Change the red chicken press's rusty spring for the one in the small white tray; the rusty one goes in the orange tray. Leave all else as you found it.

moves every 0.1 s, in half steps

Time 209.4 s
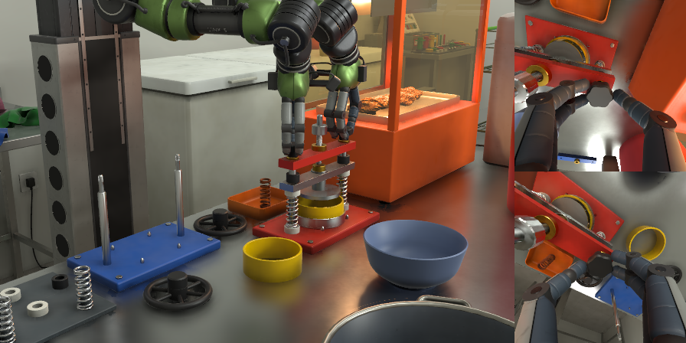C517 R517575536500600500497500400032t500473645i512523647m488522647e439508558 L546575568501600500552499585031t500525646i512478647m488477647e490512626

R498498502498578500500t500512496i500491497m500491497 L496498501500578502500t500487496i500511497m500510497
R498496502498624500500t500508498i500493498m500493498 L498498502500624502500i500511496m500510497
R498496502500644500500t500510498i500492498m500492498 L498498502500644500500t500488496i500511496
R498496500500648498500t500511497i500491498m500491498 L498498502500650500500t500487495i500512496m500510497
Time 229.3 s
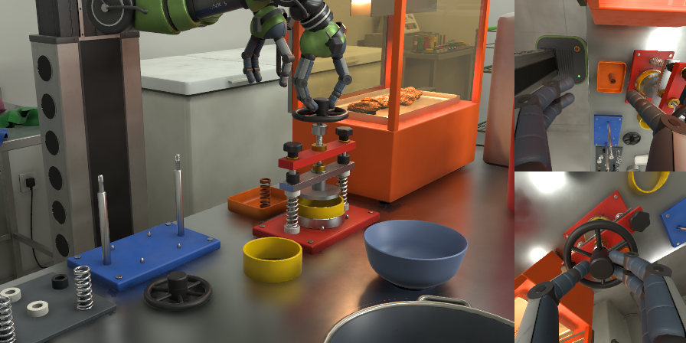C517 R531558552499600500405499469023t500480645i512520646m488519647e433514570 L507553600500600500571500429069t500544646i512458647m488458647e455519686

hold
R498506502t500524489i500480491m500478491
R498514502t500533482i500472487m500471486
R498520502t500533482m500470486
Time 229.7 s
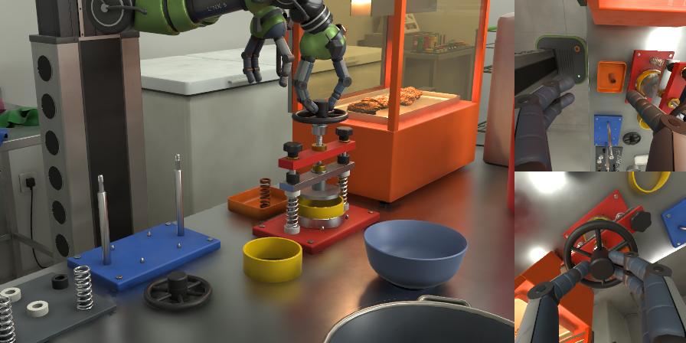C517 R531559552499600500405499469021t500481644i512519646m488519647e432514570 L507553600500600500571500429069t500544646i512458647m488458647e455519686

R498520500i500472487
R498520500500500498500
R498520502
R498524502
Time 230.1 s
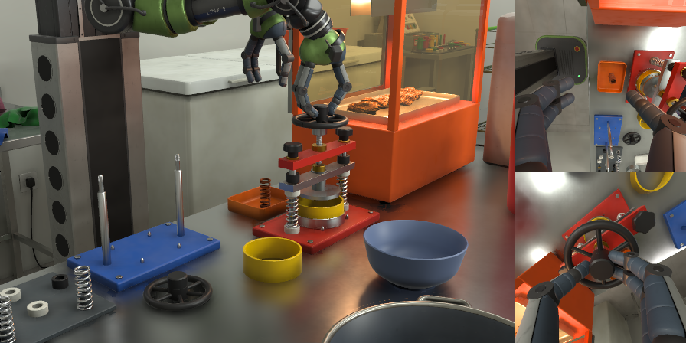C517 R532561552500600500405500469021t500481644i512519646m488519646e432514570 L507553600500600500571500429069t500544646i512458647m488458647e455519686

R498530502
Rt500533481i500473488m500471487
hold
hold
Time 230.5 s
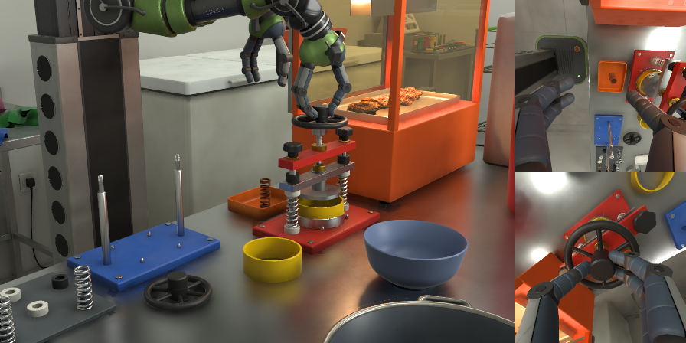C517 R532562552500600500405500469021t500481643i512519645m488519646e433514570 L506553600500600500571500429069t500544646i512458647m488458647e455519686

R496518501
R496508501
R496500501
R496494501
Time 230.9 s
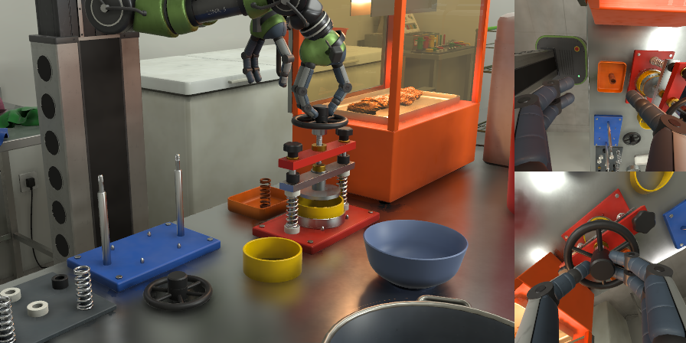C517 R532562552500600500405499469021t500481643i512519645m488519646e432514570 L507553600500600500571500429069t500544646i512458647m488458647e455520686

R496492501
hold
hold
Rt500526488i500479492m500477491
R498494502t500509497i500493498m500492498
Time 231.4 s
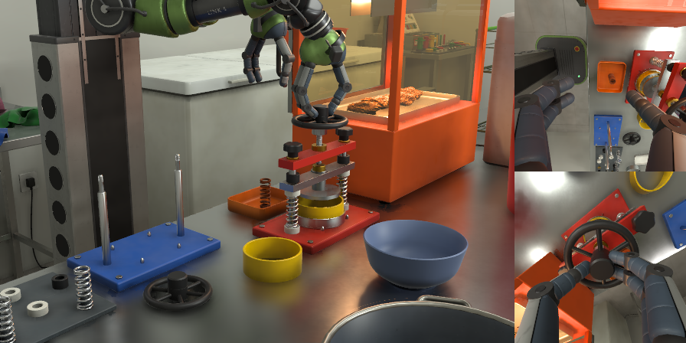C517 R531561552499600500405499469022t500481644i512519646m488519646e432514570 L507553600500600500571500429069t500544646i512458647m488458647e455519686

Rt500499500i500501500m500501500
Rt500498500i500502500m500502500
Rt500498500i500503500m500503500
Rt500497500i500503500m500504500
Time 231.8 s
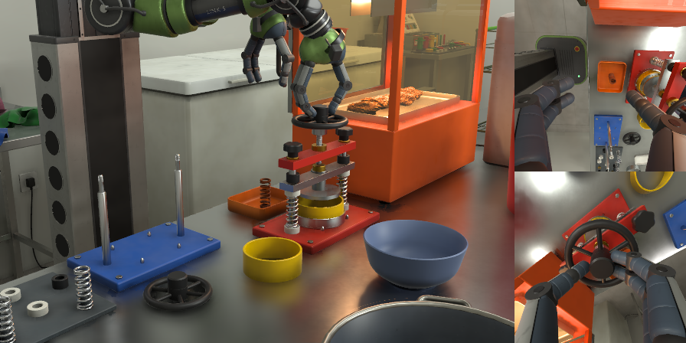C517 R532561552500600500405500469028t500477644i512523646m488523647e432514570 L507553600500600500571500429069t500544646i512458647m488458647e455519686

Rt500490500i500510500m500510500
Rt500491501i500509500
Rt500493501i500506500
hold
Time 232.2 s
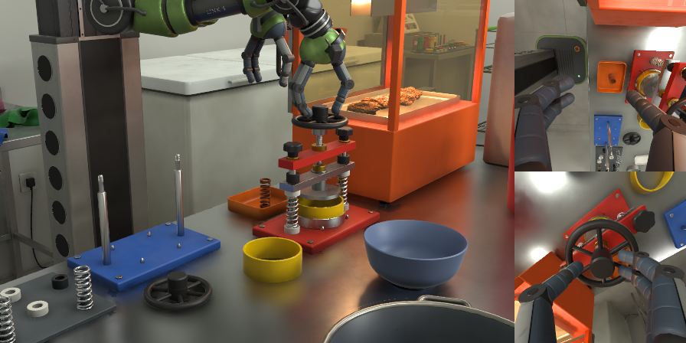C517 R532561552500600500405500469046t500468645i512531646m488532647e432514570 L507553600500600500571500429069t500544646i512458647m488458647e455519686

R498494500t500495500i500504500m500504500
R498472500t500488500i500512500m500511500
R494446501500498500500
R473428507500496500500
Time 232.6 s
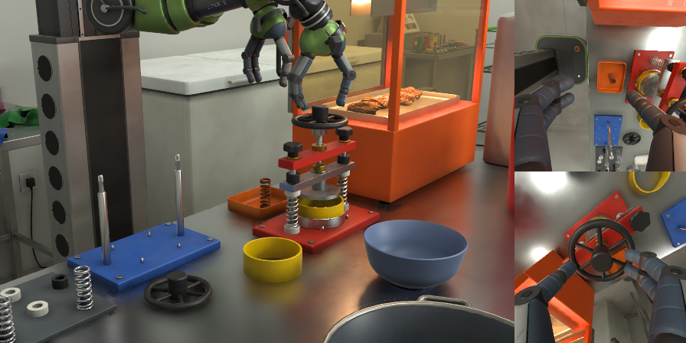C517 R531555552500600500405500469066t500458645i512541646m488541647e432514570 L507553600500600500571500429069t500544646i512458647m488458647e455519686

R446424514500492500500i500503500
R405430521500488500500
R380438526500486500500
R380452526500486500500
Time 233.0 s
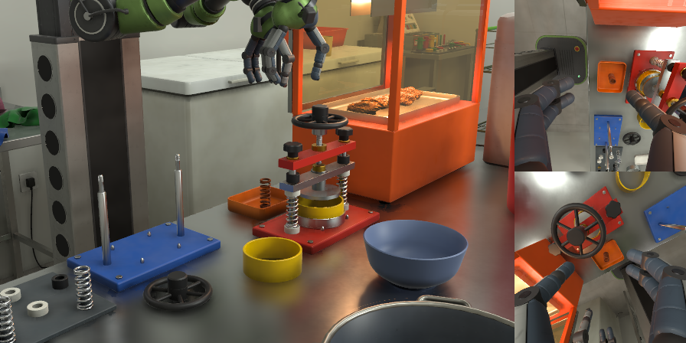C517 R516544555501600500407501462069t500456645i512543646m488542647e423518572 L507553600500600500571500429069t500544646i512458647m488458647e455519686

R403464522
R442478513
R473490507500498502500
hold
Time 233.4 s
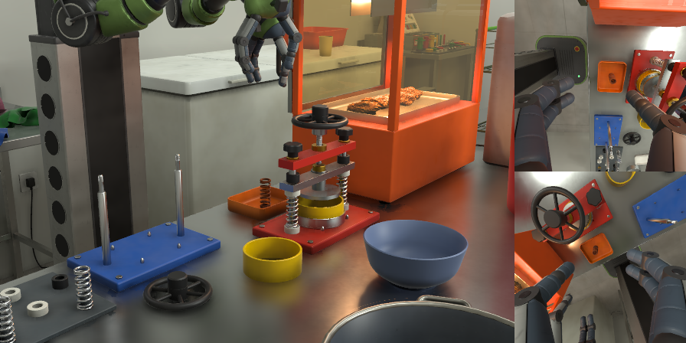C517 R506540557501600500409501460069t500456645i512543646m488542647e415520574 L507553600500600500571500429069t500544646i512458647m488458647e455519686

hold
hold
hold
hold
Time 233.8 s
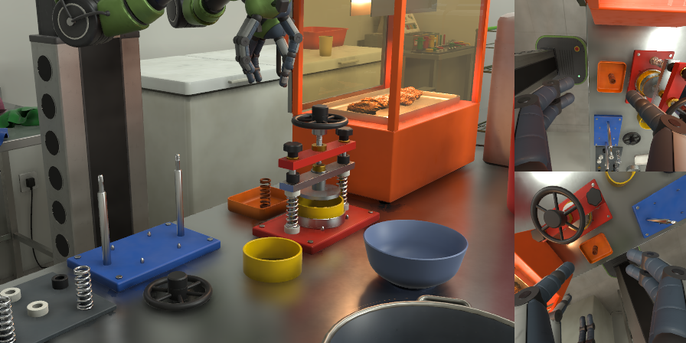C517 R506540557500600500409500459069t500456645i512543646m488542647e415520574 L507553600500600500571500429069t500544646i512458647m488458647e455519686

hold
R496500501
hold
hold
R498498502
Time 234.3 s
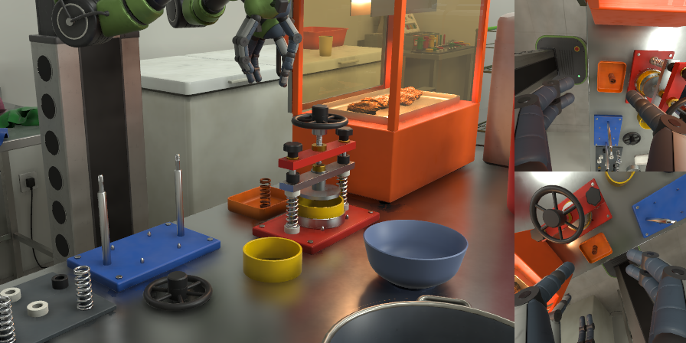C517 R506540558500600500409500459069t500456645i512543646m488542647e414520574 L507553600500600500571500429069t500544646i512458647m488458647e455519686

hold
hold
hold
hold
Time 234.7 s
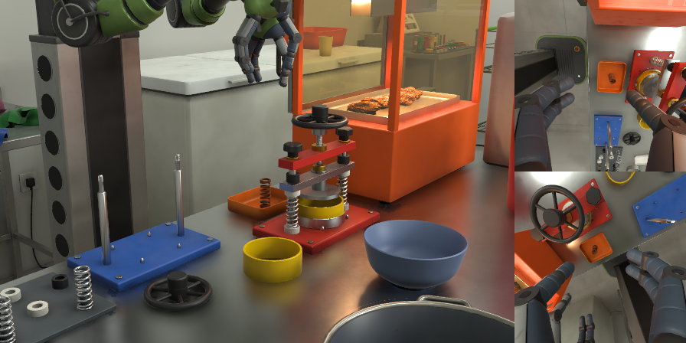C517 R506540558500600500409500459069t500456645i512543646m488542647e414520574 L507553600500600500571500429069t500544646i512458647m488458647e455519686

hold
hold
